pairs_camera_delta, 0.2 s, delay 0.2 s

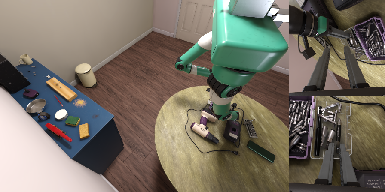R 697 156 1139, 36 9 93, 82 44 -36, 11. L 616 33 1048, 50 80 35, -35 -18 92, 30. Base. Camera 1017, -2 -62 -78

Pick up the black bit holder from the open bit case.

R: position x=+0 y=+0 z=+0 rotation rx=-0.1 ry=+0.1 rz=+0.0 grip=-11 | L: position x=+0 y=+0 z=+0 rotation rx=+0.0 ry=+0.1 rz=+0.1 | base forward=+0 left=+0 turn_left=+0.0
